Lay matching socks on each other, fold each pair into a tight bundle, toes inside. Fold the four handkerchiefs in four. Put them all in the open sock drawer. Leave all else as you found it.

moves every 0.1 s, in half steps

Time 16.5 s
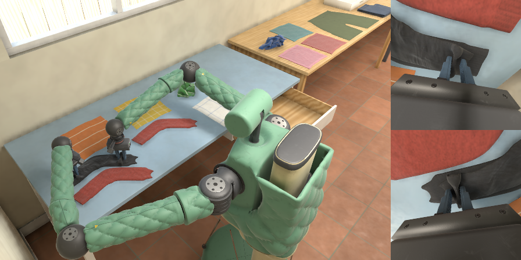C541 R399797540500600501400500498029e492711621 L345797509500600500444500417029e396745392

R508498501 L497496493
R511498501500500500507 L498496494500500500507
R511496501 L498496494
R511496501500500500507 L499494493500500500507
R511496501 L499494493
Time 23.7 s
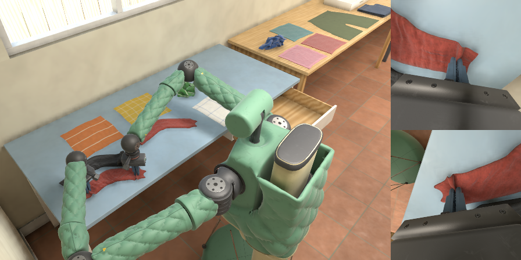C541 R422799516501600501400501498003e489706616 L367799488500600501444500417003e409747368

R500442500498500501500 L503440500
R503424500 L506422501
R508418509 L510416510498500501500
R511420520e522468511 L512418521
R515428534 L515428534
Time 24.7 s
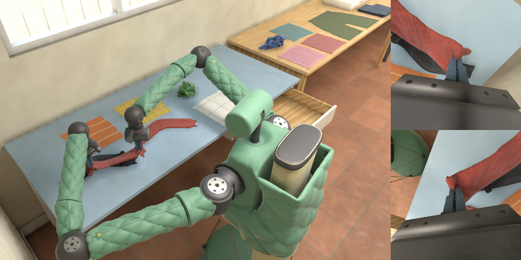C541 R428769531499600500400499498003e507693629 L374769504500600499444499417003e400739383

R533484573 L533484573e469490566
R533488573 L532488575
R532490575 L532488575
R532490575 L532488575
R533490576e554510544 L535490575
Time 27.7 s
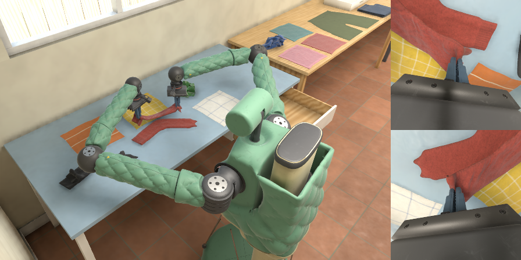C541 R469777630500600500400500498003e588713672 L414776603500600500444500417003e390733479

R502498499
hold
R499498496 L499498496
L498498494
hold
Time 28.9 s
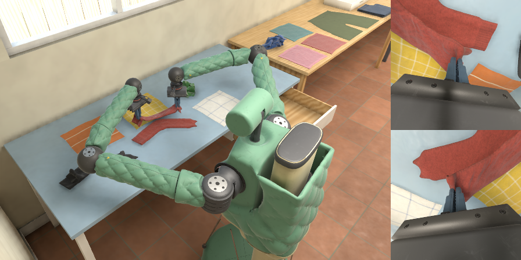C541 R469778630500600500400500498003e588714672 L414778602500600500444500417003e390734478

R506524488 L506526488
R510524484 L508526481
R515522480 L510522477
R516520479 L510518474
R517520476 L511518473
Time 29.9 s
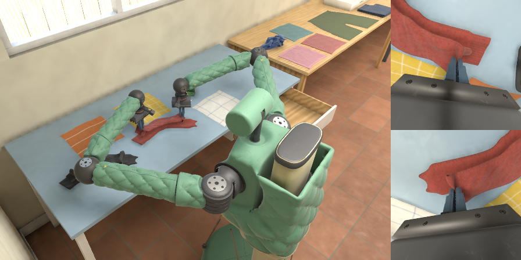C541 R476790621500600500400500498003e590718673 L419790592500600500444500417003e387741469

R511522478 L512522477e498512491
R505526483 L512524483
R499526486 L512526490
R497522490 L510524497
R498514491 L506516501
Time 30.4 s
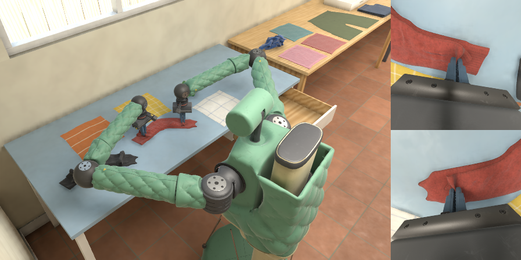C541 R476797617500600500400500498003e587721674 L422797588500600500444500417003e387744467

R501506494 L504506499
hold
R500498497 L502496499
hold
hold
L500498497
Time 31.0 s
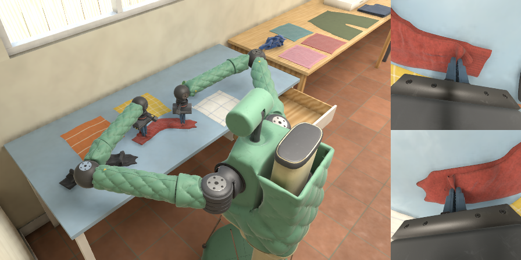C541 R476798617500600500400500498003e587721674 L422798589500600500444500417003e387745467

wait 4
R500502497 L500502497
R500504497 L500506497
hold
R500498497
hold
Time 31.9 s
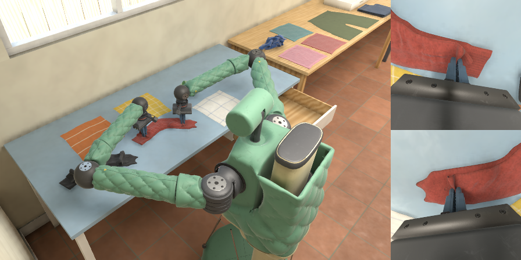C541 R476798617500600500400500498003e587721674 L422799589500600500444500417003e387745467

R502500499500500500510 L500500497500500500510
R506500498 L498500494
R510500497500500500516 L495500491500500500511
R510498497 L494500489
R509498498500500500506 L496500488500500500507
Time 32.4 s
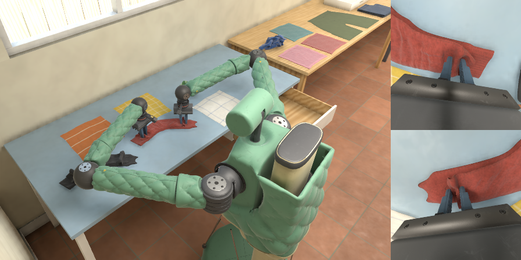C541 R478798617499600500400499498025e588722674 L421799588500600500444500417025e387745466

R509500498 L497500490
R509500498500500500506 L495500491500500500506
R509498498 L495500491
R507500499500500500506 L495500491500500500506
R507500499 L497500490
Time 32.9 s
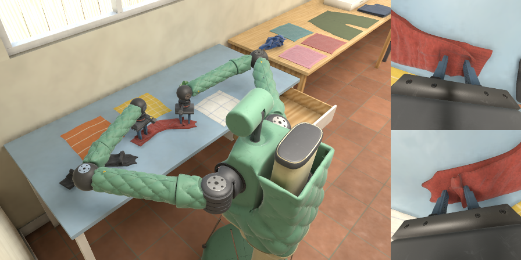C541 R480799617499600500400499498038e591722674 L420799586500600500444500417037e386745464

R509498498502500499506 L497500490500500500506
R509500498 L497500490
R507500497 L495500491500500500503
R506500498 L497500493
R506500498 L498500494
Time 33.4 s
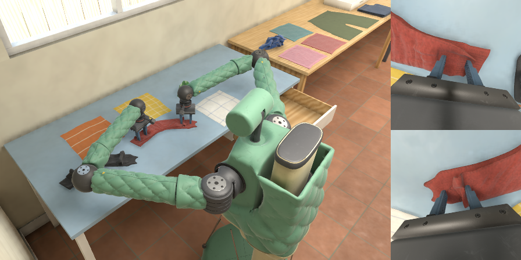C541 R481799617499600500400499498044e592722674 L419799585500600500444500417046e386745463

hold
R503500497499500498503 L499500496
hold
hold
hold
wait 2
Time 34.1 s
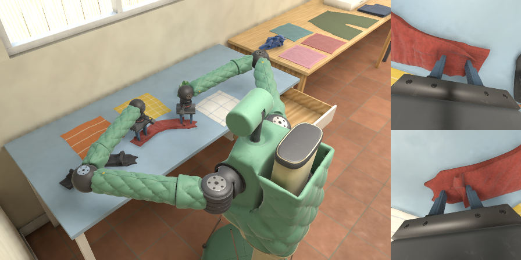C541 R481799617499600500400499498047e592723674 L419799584500600500444500417046e386745462

L500482497500500500503
L499460496500500500504
L498432491
L493418482
L483422460e499466470
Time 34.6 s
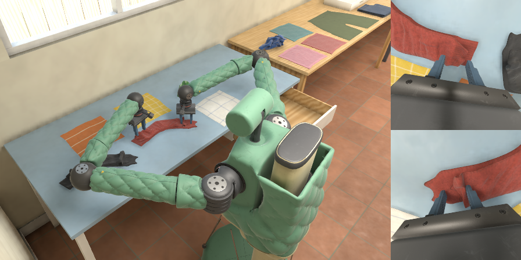C541 R481799617499600500400499498047e592723674 L418787583500600500444500417050e386741461

L471438439
L464452424
R500500497 L462462420
L458468416
L459476415e503498418
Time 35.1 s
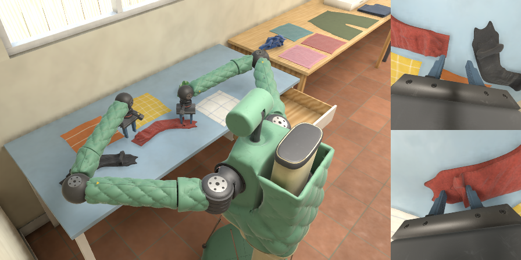C541 R481799617499600500400499498047e592723674 L408775563500600500444500417050e385736442

L458480413e506500418
L457482414e508502421
L457486414e510508417
L457486414e513510420
L457488414e515510423
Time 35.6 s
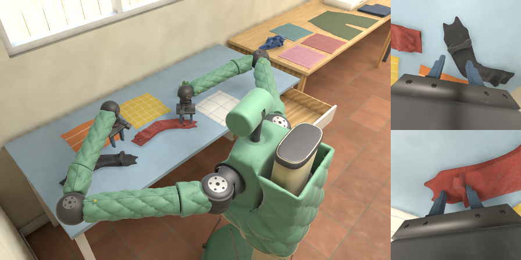C541 R481799617499600500400499498047e592723674 L396771541500600500444500417050e388736418

L458490416e518506427
L458492416
L460492419
L467494434
L474496449
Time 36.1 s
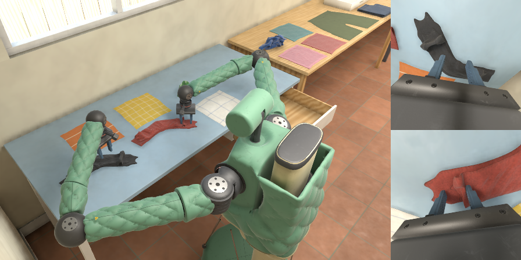C541 R481799617499600500400499498047e592723674 L386770521500600500444500417050e394738398

L489498473
hold
hold
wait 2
L503496500
L504496502
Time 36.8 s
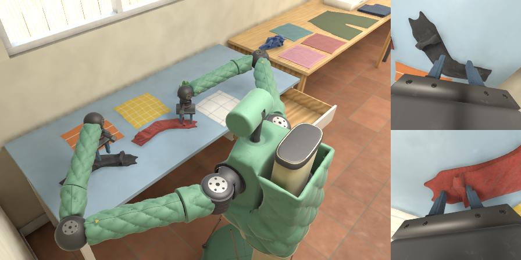C541 R481799617500600500400500498047e592723674 L385770519500600500444500417050e395738395

L505496503
hold
L503496500
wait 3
R502502499
hold
R502502499500500500494
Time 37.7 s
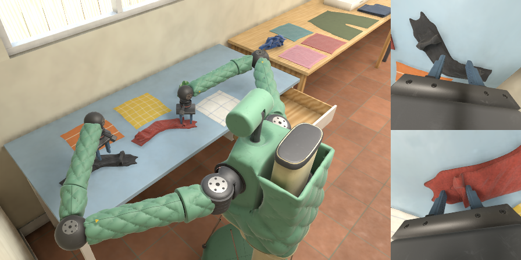C541 R481799617499600500400499498047e592723674 L385770519500600500444500417050e395738396

hold
R500502500500500500488
R497502500
R496502498500500500492
R494502499
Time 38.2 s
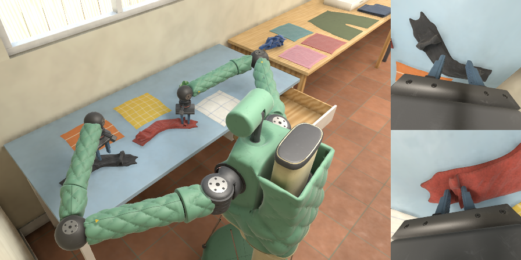C541 R480799617499600500400499498026e591723674 L385770519500600500444500417050e395738396

R494502499499500498494
R494504499
R494502499500500500494
R494502499
R496504501500500500493
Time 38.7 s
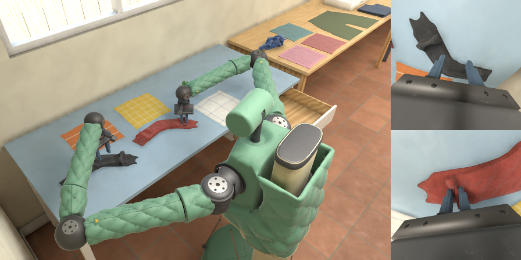C541 R478799617499600500400499498015e589723674 L385770519500600500444500417050e395738396

R493502501500500500493
R492502499
R492504499
R494502499
R497502500
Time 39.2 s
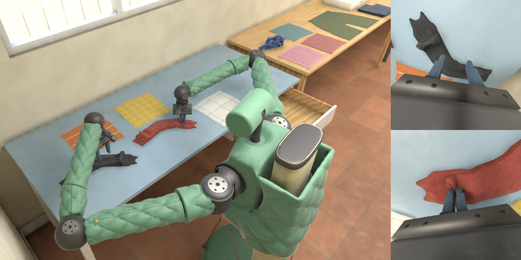C541 R476799617499600500400499498006e587722674 L385770519500600500444500417050e395738396

hold
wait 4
R500496500
R503490500499500498513
R506486501
R510484500498500501525
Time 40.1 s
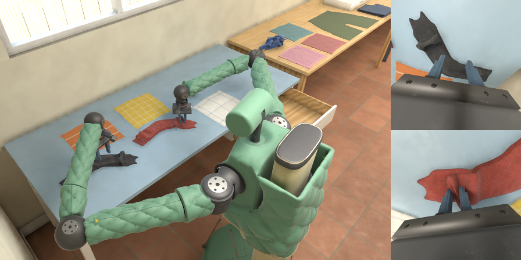C541 R476797617500600500400500498019e587722674 L385770519500600500444500417050e395738396

R515486496501502504500
R521490494499504506513
R524494491499504506500
R524496491499502506509
R518500493499502506500
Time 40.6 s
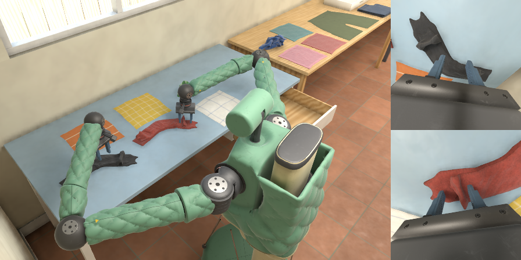C541 R481796615496600500400496500054e593723674 L385770519500600500444500417050e395738396

R510506497
R506512498500502503500
R503512497
R502506499
hold
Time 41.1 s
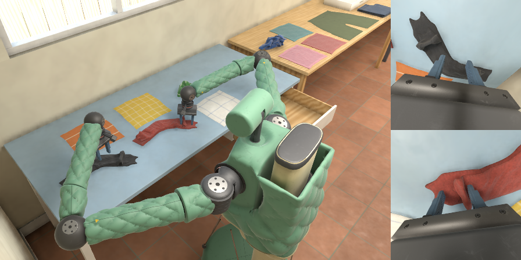C541 R482798614494600499400494502054e595724675 L385770519500600500444500417050e395738396

hold
R503498500
hold
hold
R504498502
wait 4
R502500499
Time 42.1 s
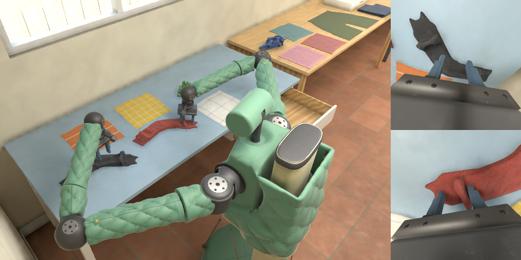C541 R482798615494600499400494502054e596725675 L385770519500600500444500417050e395738396

R502502499
R501504502
R501504502
R502504499
hold
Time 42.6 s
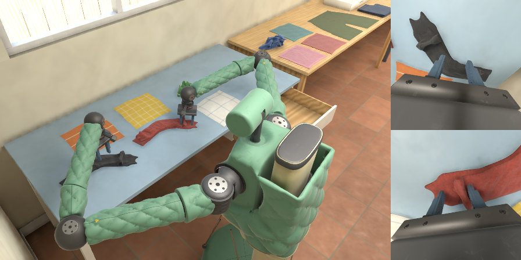C541 R482799615494600499400494502054e595725675 L385770519500600500444500417050e395738396

hold
R503504500
hold
R502504499500500500494
R500504500
R498504501501500502488
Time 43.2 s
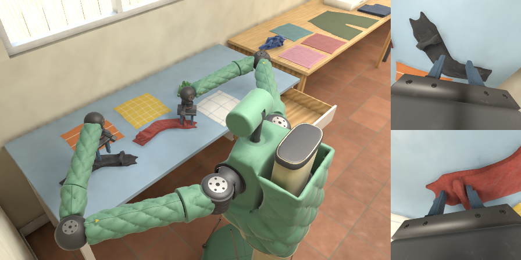C541 R482799615495600500400495501049e594725675 L385770519500600500444500417050e395738396

R497502500500500503500
R496502498500500503494
R494504499
R494504499500500500493
R494502499
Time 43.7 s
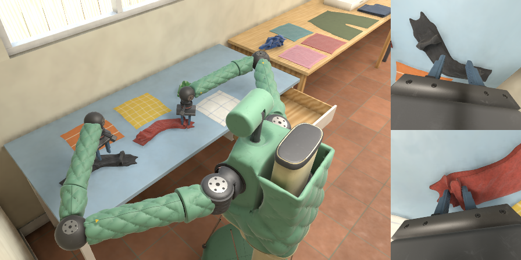C541 R480799615495600500400495502030e593725675 L385770519500600500444500417050e395738396

R494502499500500500493
R494504499
R494504499500500503494
R493504501
R494502499500500500494
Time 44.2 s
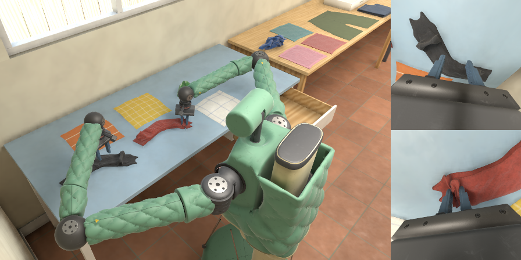C541 R478799615494600500400494502012e592725675 L385770519500600500444500417050e395738396

R494504499
R494504499500500500494
R494504499500500500494
R494504499
R494504499
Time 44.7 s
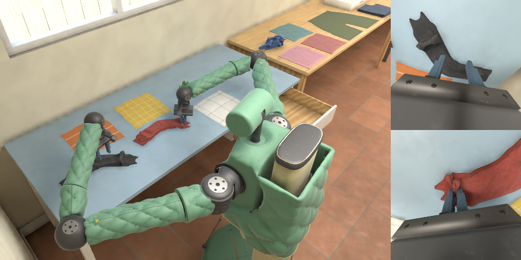C541 R476799615494600500400494502007e589725674 L385770519500600500444500417050e395738396

R494504499
hold
hold
hold
R502496499499500498500
R500486500499500496500
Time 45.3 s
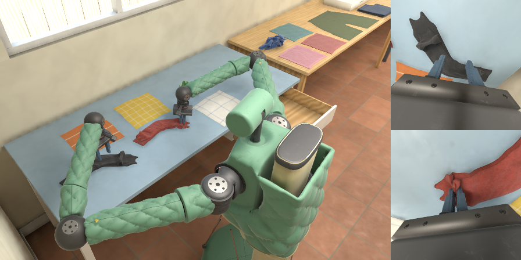C541 R476798615495600499400495502007e588725674 L385770519500600500444500417050e395738396

R497472500501498492500
R492460499501498489500
R487456497502498486500
R485460497502498483500
R482464497501498479500e435472486
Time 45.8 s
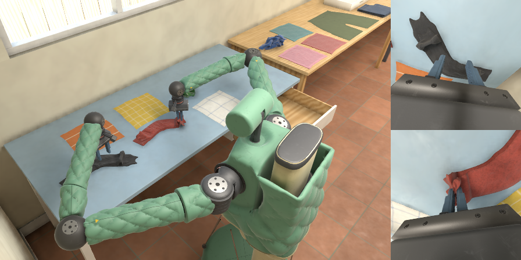C541 R472789614507600500400507500007e581719673 L385770519500600500444500417050e395738396

R480466498501498476500
R475468497503498475500
R473474496503496475500
R472482497501496473500
R473492499501498473500
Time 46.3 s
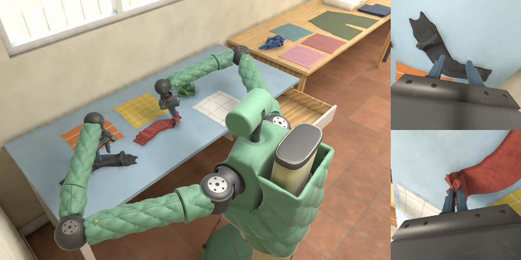C541 R465783614529596502404529498007e564713668 L385770519500600500444500417050e395738396

R472500497503498472500
R473504496501496473500e414496469
R473508496501496473500e413484462
R475510497503498475500e418474458 L503496500
R475514497502498478500e422484460
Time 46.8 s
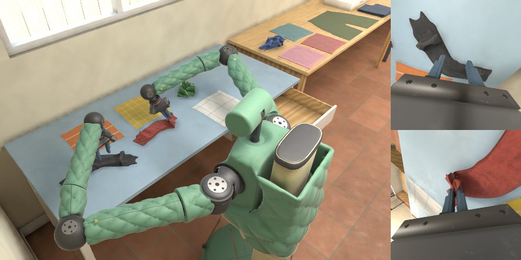C541 R457786613551586504414551496007e544708660 L385770519500600500444500417050e395738396

R478516498502496480500e427488461
R480524498500496484500e433490462
R483526498498498488500e445500470
R487526500499500493500
R494522502501500494500
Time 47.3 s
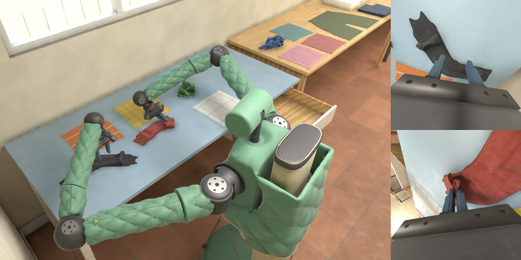C541 R452793613561579505421561495007e531706653 L385770519500600500444500417050e395738396

R500510500
R502502499
hold
hold
R504496502500500500503
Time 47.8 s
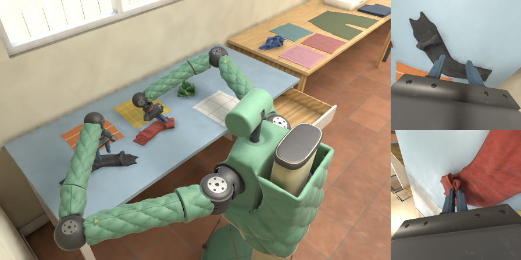C541 R452794612561579505421561495007e530707653 L385770519500600500444500417050e395738396

R507494502500500500510
R508494501
R507494499500500500508
R507494499
R506494501
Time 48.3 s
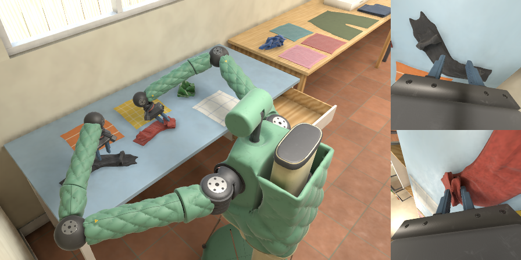C541 R453793613561579505421562495025e531706653 L385770519500600500444500417050e395738396

hold
R502496499
R493490498
R483480498
R478466498
